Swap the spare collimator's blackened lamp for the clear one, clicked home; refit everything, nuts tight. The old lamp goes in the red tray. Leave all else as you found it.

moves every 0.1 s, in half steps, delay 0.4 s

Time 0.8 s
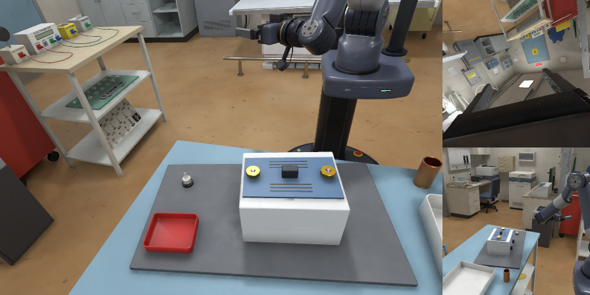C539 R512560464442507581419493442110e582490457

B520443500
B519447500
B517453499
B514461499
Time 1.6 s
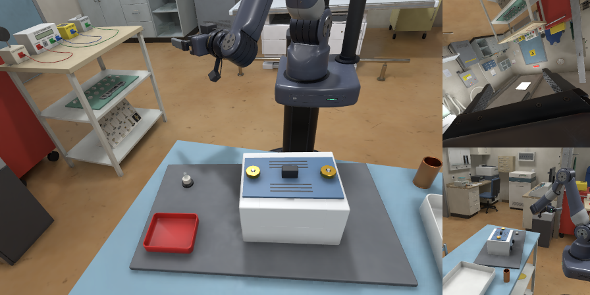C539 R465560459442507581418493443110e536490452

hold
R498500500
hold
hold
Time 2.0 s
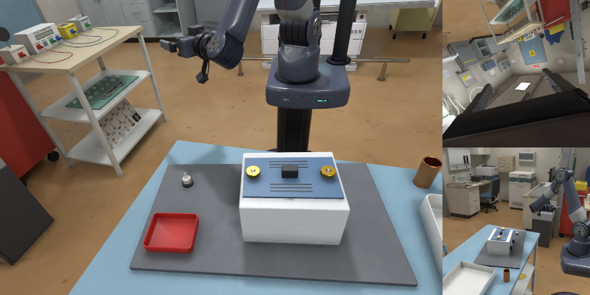C539 R460560459442507581418493443110e528489451

hold
R502508494490502506460
R504516484476506514460
R506524472464510521460
R505528466456512527460
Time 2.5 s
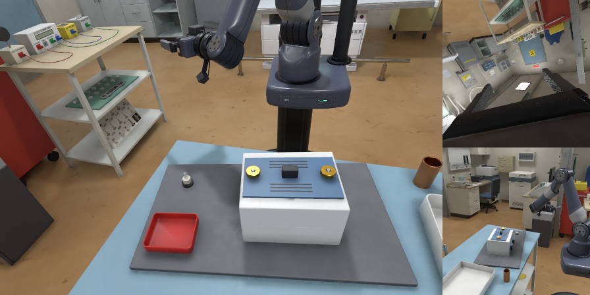C539 R459560459442507581418493443110e528490451

R507530460452514529460
R509530458452516529465
R511528456452518529500
R511526452452520527500
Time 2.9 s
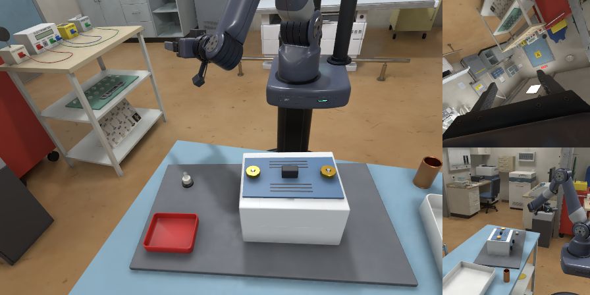C539 R460564454445517582418472451083e527490449

R513524450452522527500
R515522448454524527500
R517520446454526525500
R519518444454528525500
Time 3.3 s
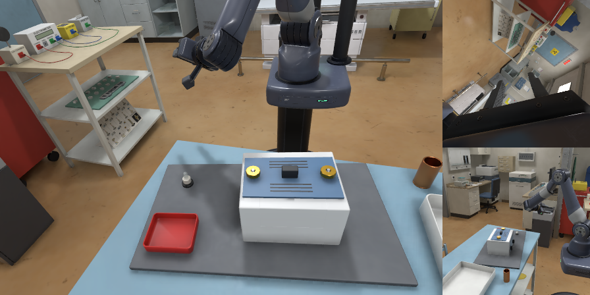C539 R462571444450534580423440477047e528492446

R519516442454530523500
R521514438456532523500
R523510436456532521500
R525510434456534521500
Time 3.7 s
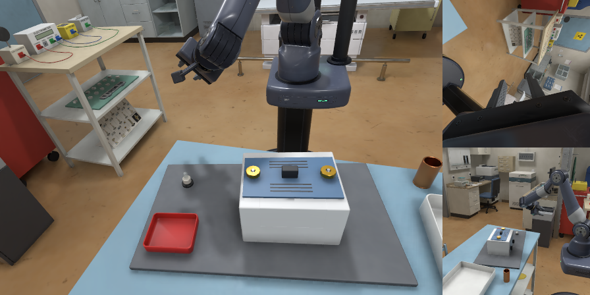C539 R465575432456551574436424515044e529493444

R527508432458536519500
R529508432458538515500
R531506429458540515500
R531504427460540513500
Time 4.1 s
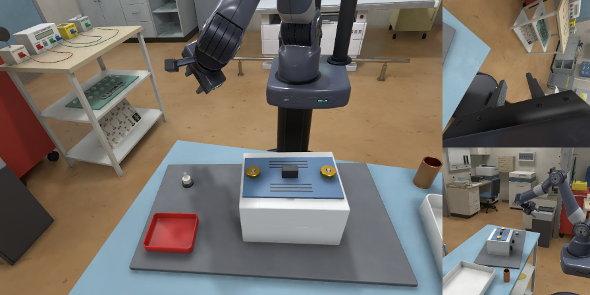C539 R470578418463567564458426553044e530494441

R533506425462542511500
R535508423462544509500
R537510423462546507500
R539512421464546505500
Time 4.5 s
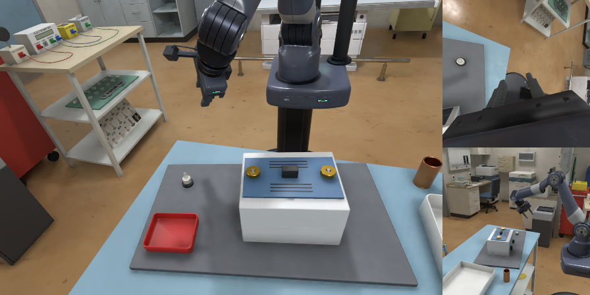C539 R476580402470581551487444582044e531495439

R543516419466548501500
R543518419466550499500
R545522419466550497500
R547524421468550495500
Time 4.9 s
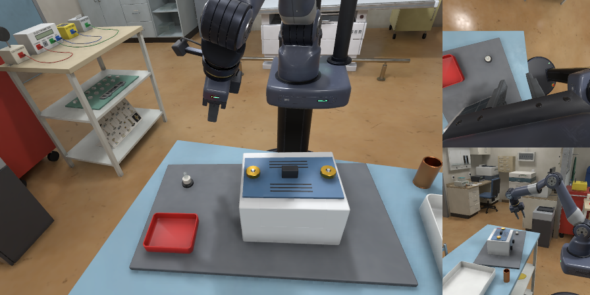C539 R484582384479591535520469593044e531497435

R547528423472548492500
R545528427474546490500
R537524443480536490500
R523514464486524494500
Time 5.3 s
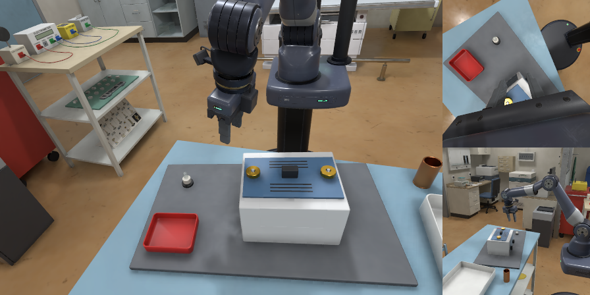C539 R493586366490598517554491584044e532501430

R512506484494512496500
hold
hold
hold
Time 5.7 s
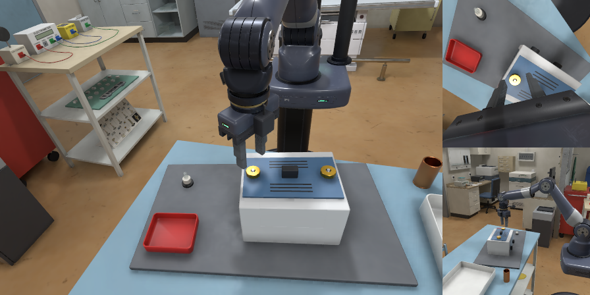C539 R502592352499600502576500565044e533505425

hold
hold
R500498504
R500498506
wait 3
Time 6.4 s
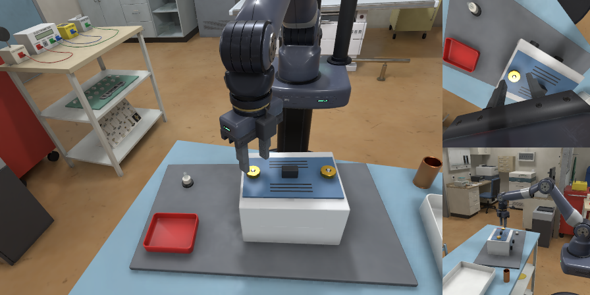C539 R503592350500600500578500562044e533506424

R496514500
R492530498498500502500
R492532500
R496524502500500500475
R500516502
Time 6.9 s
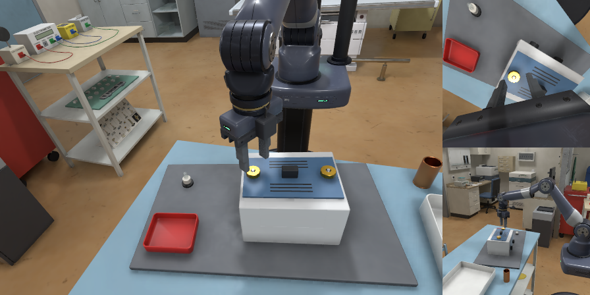C539 R503592351500600500578500562044e533505425

hold
R500500502
hold
hold
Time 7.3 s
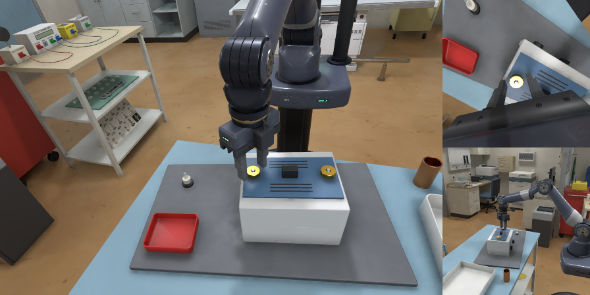C539 R501599350500600500578500562040e532507423

R500498502500454500500
R500498502500408500500
R500498502500390500500
R502498502500388500500
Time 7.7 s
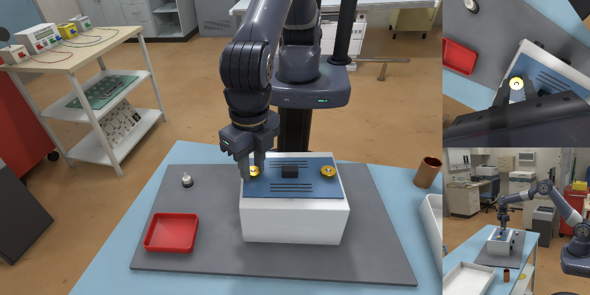C539 R501600350500600500578500562028e531508422

R502498504500390500500
R502498504500390500500
R502498504500390500500
R502498506500390498500
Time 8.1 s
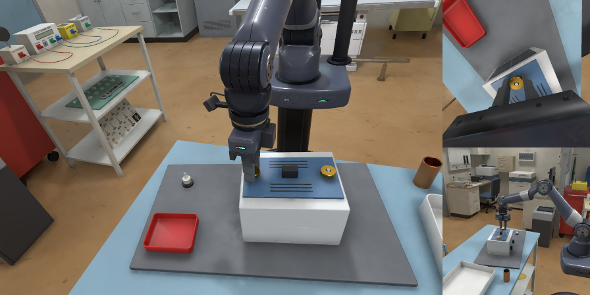C539 R501600350499600500525500597028e531508422

R502498506500390498500
R500498506502390500500
R500498508502390500500
R500498508502388500500
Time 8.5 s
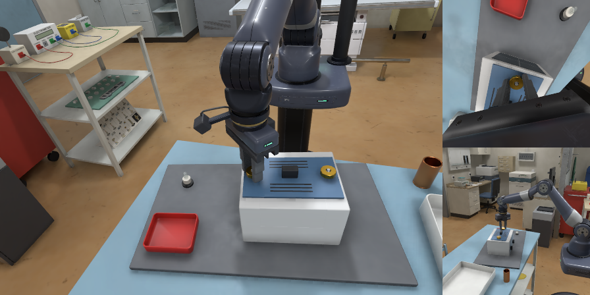C539 R501600350499600499445500583028e532508422

R500498508502388500500
R498498508502388500500
R498498508502390500500
R498498508502390502500
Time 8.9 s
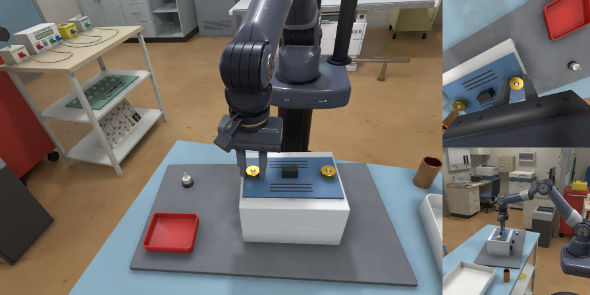C539 R502600349500600499401500516028e531508422

R496498508500390502500
R496498506500388500500
R496498506500390502500
R496498506500390502500
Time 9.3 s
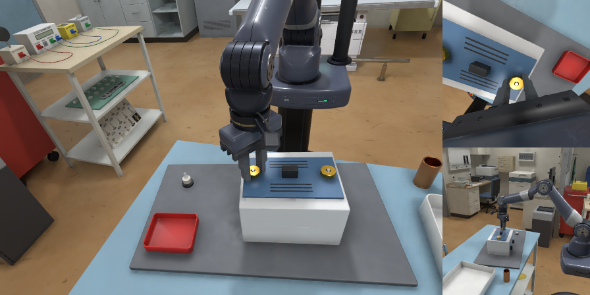C539 R502600349500600499422500437028e532508422

R496498506500390502500
R494498504500390502500
R494498504500388502500
R496498502500398502510
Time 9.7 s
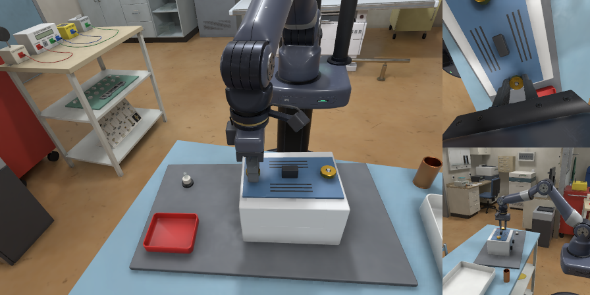C539 R502600350500600499494499400028e532508423

R496498502500444502509
R498498500500498500500
R500498500500552500500
R500498502500592500500
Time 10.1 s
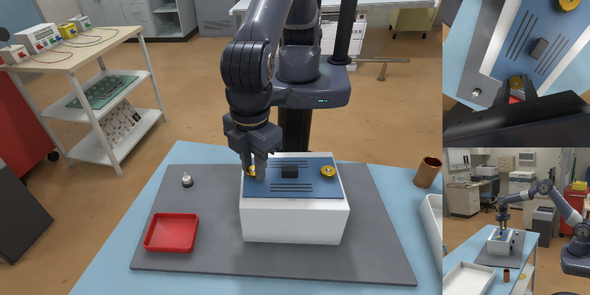C539 R502599350500600500570500428028e532508423

R500498502500608500500
R500498502500608500500
R500498502500608502500
R500498502500610502500
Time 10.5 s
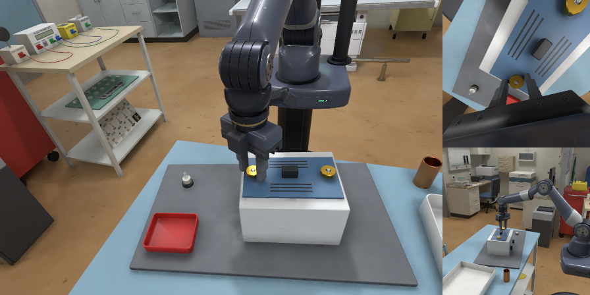C539 R501599350500600500561500421037e531508422

R500498502500608500500
R500498502500610500500
R500498502500610500500
R500500502498612500500
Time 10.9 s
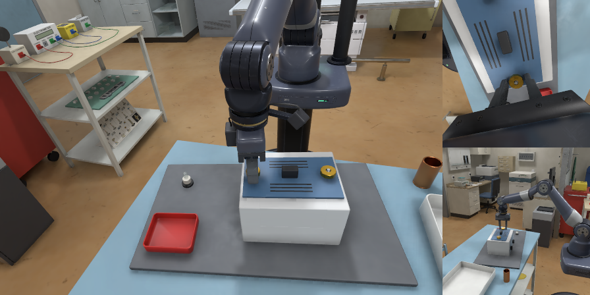C539 R501599350499600500484500401037e531508422

R500500502498608500500
R500498502500610500500
R500498502500608500500
R500498502500608500500
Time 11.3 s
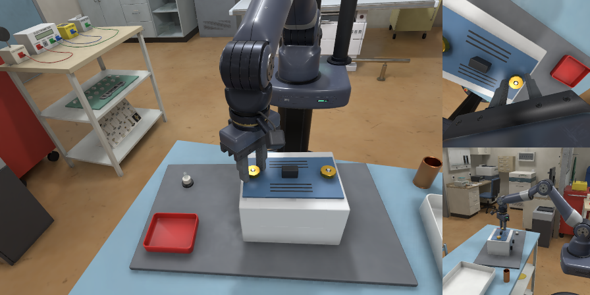C539 R502599350500600500417500445037e531508422

R500498502500610500500
R500498502500608500500
R500498502500608500500
R500498502500608500500
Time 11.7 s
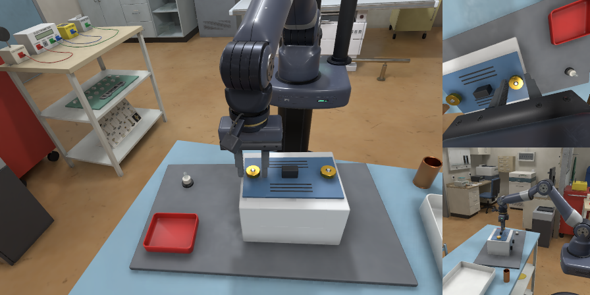C539 R501600350499600500403500524037e531508422

R500498502498610500500
R500498504498608500500
R500498504500610500500
R500498502500610500500
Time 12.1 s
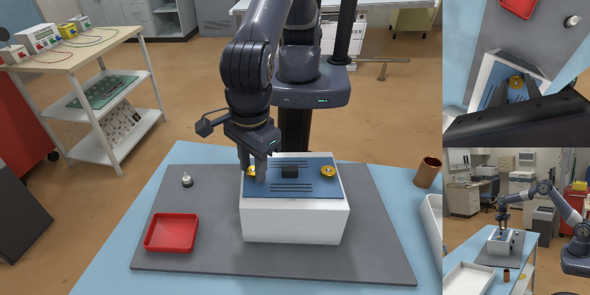C539 R501599350500600500452500588037e531508422

R500498502500610500500
R500498502500608500500
R500498502500608500500
R500500502500610500500
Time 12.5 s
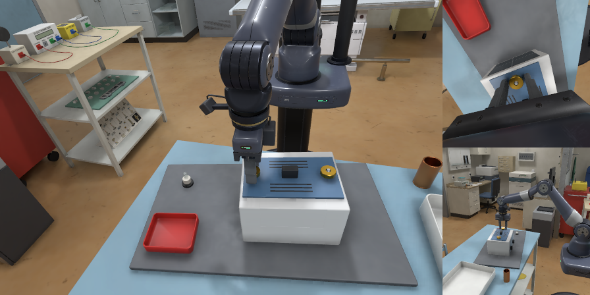C539 R501599350500600500531500595037e531508422

R500498502500610500500
R500498502500600502500
R500498502500562502500
R502498502498522500500
